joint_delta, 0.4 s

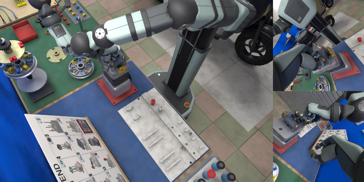R joints 116 11 35 50 -4 -68 -80, 614 -76 295, -1 0 -100, -1 100 0, 11, tips 13 23 104, 13 56 106, 5 37 63, -8 34 56. L joints 117 -5 30 53 -1 -95 -137, 505 29 261, 0 0 -100, 95 30 0, 2, tips 13 -30 104, 13 -50 106, 5 -38 53, -8 -36 47. Torso joints 825. Base. Camera 723 452 880, -31 -37 -88, -80 59 4

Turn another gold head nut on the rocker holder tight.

R498499500498500499500499t500500500i500501500m500500500r500500500 L468403399394327367365498t499492497i502513496m500500500r500500500 B500500500
